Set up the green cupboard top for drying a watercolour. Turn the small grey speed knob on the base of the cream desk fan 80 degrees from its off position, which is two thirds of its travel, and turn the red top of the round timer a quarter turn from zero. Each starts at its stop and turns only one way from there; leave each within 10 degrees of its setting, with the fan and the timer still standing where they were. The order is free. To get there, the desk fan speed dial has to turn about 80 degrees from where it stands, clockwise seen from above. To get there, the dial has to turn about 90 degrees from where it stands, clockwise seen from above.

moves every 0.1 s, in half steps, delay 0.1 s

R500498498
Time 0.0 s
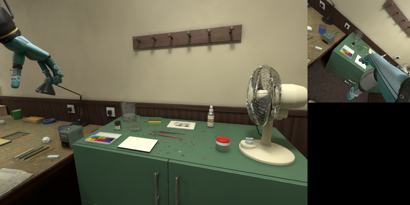C513 R407510375500600500534500594096t515488623i521606624m504606625r487607622l472604602e440442262

Rm500498500
Ri498500500m500481499r500489501l500498501
Ri496500500m500456485r500458494l502476507
Ri495500500m502446462r502437467l506446496
Rm502461457r503451448l507440468
Ri498500500m502484470l505463455
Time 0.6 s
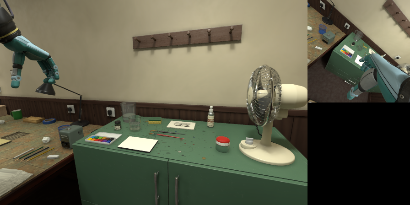C513 R407510375500600500534500594080t515488623i517606624m504560608r488560612l474575609e440442262

Rl501490466
Rm500499494
Ri500499500m500500496r500501495l500501494
R514504500500498498500t500503501i500496501m500500497
R540514504501494492500t500507501i500493501
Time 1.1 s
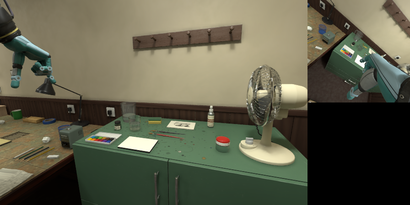C513 R407510375500600500534500594072t515488623i515605624m506544576r490540569l478538562e440442262

R574526509504488488500t500510501i500492501
R603536511505484482500t500511500i500491500
R623542514505480479500t500510500i500490500
R631546513505480477500t500510500i500490500
R633548513505480477500t500510500i500490500
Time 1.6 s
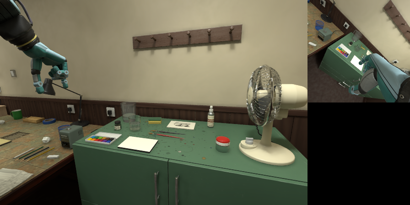C513 R422516377508600502526496596051t515502624i516591625m506544574r490540566l479539560e441442260

R633548513505480477500t500511500
R635548514505478477500t500504500i500495500
R635550514505478477500t500503500i500495500
R635550514505478477500t500503500
R635550514505480477500
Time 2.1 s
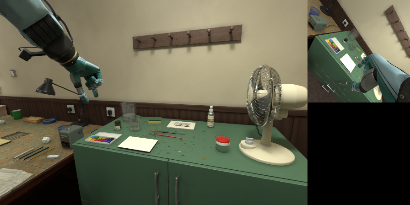C513 R450526382523597508510489599034t515513624i516579625m506544574r490540566l479539560e442442261

R624544512505482479500t500504500i500495500m500500499
R602536509503484482500t501512498i501486498m500500497r500500497l501501498
R584528506502486486500t500502500i500498500m500499500r500500499l500501500
R574524507502488488500t499497500i499506500m500500501r500500501
R560518505503492490500t499494501l500500501
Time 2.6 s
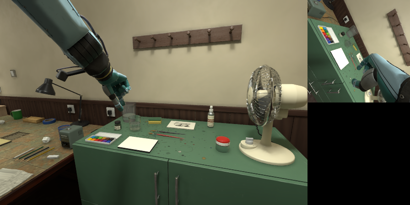C513 R474534385535593515496486599019t516522623i516569624m506543573r490540565l479539559e443442269

R542512502501494492500r500500501e496500526
R528506500e491500519
R522506501501498496500e491500517
R520508501501496496500e496502516
R520508501e500502514
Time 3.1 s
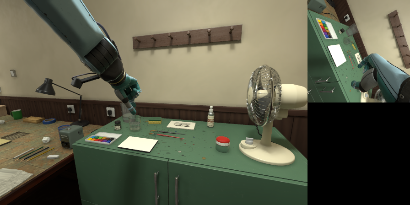C513 R483537386539591517491485598029t515516624i515578625m506544574r490540566l479539560e443441274

R520506501503496496500
R518504501
R518504501503498496500
R518506501
R518506501501498496500
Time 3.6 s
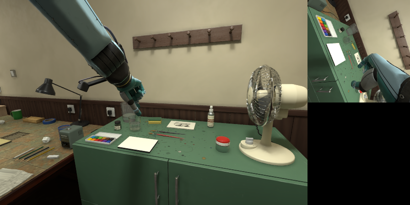C513 R487539387540590519488484598029t515516624i515578625m506544574r490540566l479539560e444442277

R518506501501498496500
R518504501501498496500
R518504501503498496500
R522506501503496494500
R550518503501492490500
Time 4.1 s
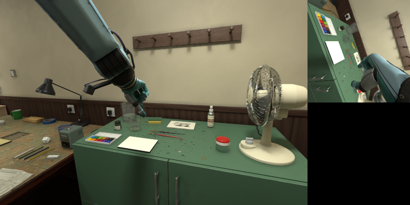C513 R491540388542589520486484598029t515516624i515578625m506544574r490540566l479539560e447442279

R588532509502486484500
R618542511505482480500
R631548513505480479500e615526545
R635550514505480477500
R637550514505480477500
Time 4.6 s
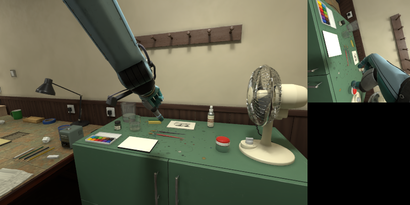C513 R508546391548584527476484596029t515516624i515578625m506544574r490540566l479539560e461444286

R635550514505478477500
R635550514505478477500
R635552514505478477500
R635552514505480477500
R635552514505480477500
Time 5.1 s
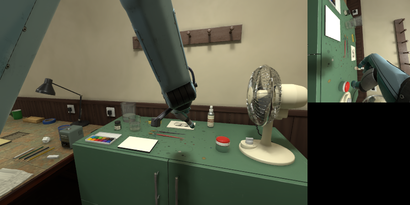C513 R536557395556574537459486590029t515516624i515578625m506544574r490540566l479539560e485454293

R635552514505480477500
R635552514505478477500
R635552514505478477500e610590508
R635552514505478477500e604596509
R633554515505480477500e597602512
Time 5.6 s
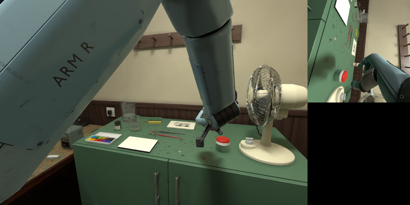C513 R564567400561563549444490582029t515516624i515578625m506544574r490540566l479539560e509469298

R633554515505480477500
R631554517505480479500
R615548513505482480500
R593540512503484482500
R564526507
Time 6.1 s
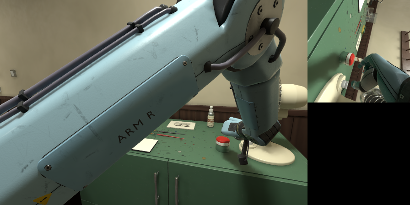C513 R592578404561552560432496573029t515516624i515578625m506544574r490540566l479539560e526491302

R540516506501494492500
hold
hold
hold
R498496500500500498500
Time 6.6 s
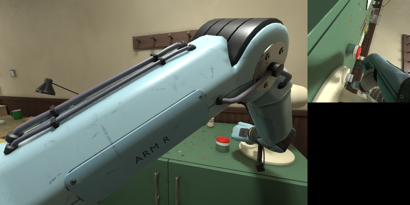C513 R601582406561548563428500570029t515516624i515578625m506544574r490540566l479539560e531500305

hold
hold
R498496498
hold
hold
R496494497
R496492497
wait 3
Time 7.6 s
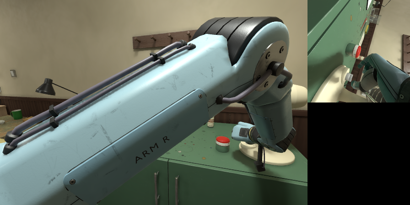C513 R601582406561547563428500570029t515516624i515578625m506544574r490540566l479539560e530500305

R510506514
R526516530
R539528548
R546534555
R543532549
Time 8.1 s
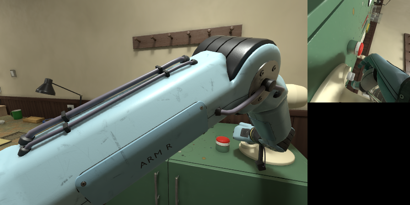C513 R605585411561547563428500570029t515516624i515578625m506544574r490540566l479539560e532505308

R535524539
R523514524
R512506514
R505502505
hold
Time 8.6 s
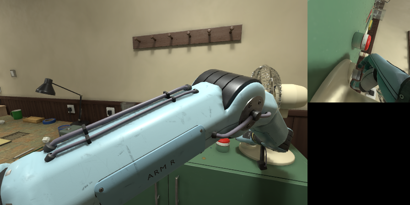C513 R611590417561547563428500570029t515516624i515578625m506544574r490540566l479539560e533518316

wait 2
Rt500503500i500499501
Rt500507500i500495501
Rt500510500i500492500
Rt500511500i500490500
Rt500504500i500494500
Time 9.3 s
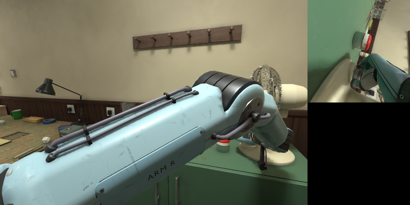C513 R612590418561547563428500570021t515523625i515573626m506544574r490540566l479539560e533519316

Rt500498500i500494500
Rt500502499i500497499
Rt501510498i501492498m500500499r500500499l500500499
Rt502518496i502487496m500500497r500500497l500500497
Rt501520494i502484495l501500497
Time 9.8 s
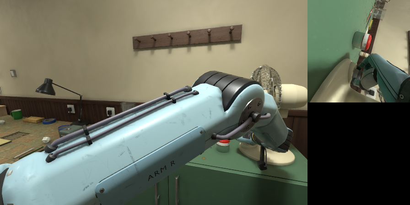C513 R612590418561547563428500570015t515525625i515566625m506544573r490540566l479539559e533519316

Rt501519495m500500497r500500497
R496496501500508502500m500500497r500500497l501501498
R495496503497518504500i503484495m500500497r500500497l500500498e495478495
R495496505495530507500t501513497i502489497m500500497r500500497l500500498
R495494505493538509500t501515496i502488497m500500497r500500497l500500498
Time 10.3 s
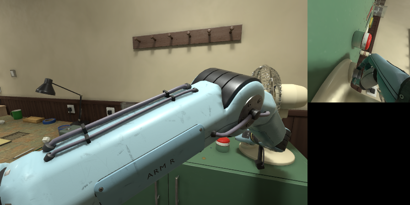C513 R612590418564549559432500574014t515526624i515565625m506544568r490540561l479540555e533517316

R495494505492544513500t501514497i501490498m500500497l500501498
R495494505492546515500t502516496i501488497m500500497r500501498l500501498
R495494507492548515500t502518495i502486496m500500497l500501498
R497494508492548513500t502520494i502485495m500501498r499501498
R495496507494548511500l500501499e464474541
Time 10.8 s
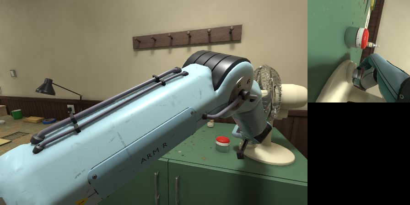C513 R612590418574558535458499591014t515526625i515565625m506544564r490541558l478541552e529510318

R495496505497546508500t502519495r500501499e443474571
R495498505497548506500r500502499
R497498506498548502500
R497496506498550500500
R497496506500552500500
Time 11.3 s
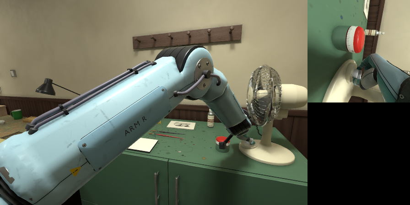C513 R612590419578562509489500599014t513526624i515565625m506545563r490543556l478542551e518505331

R499496506500552498500t505519495
R499496508500552498500
R499496508498552498500
R501494508498552498500
R501496508498550498500
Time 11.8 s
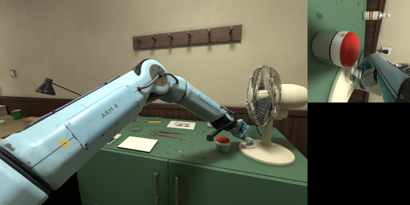C513 R612590419576562481525500597014t514527625i515566625m506545563r490543556l478542551e497512353

R501496508500550498500
R501496508500546498500
R499496508499542496500
R499496506499530496500
R497496504498518498500
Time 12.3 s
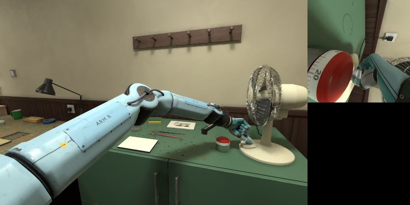C513 R612590419566562457554500584014t515527625i515566625m506545563r490543556l478542551e490528363

R495496503500508498500
hold
R496496501
hold
hold
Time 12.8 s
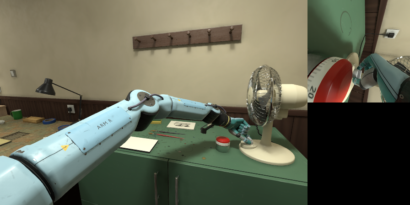C513 R612590419564561453559500581014t514527625i515566625m506545563r490543556l478542551e490533363

hold
hold
hold
hold
hold
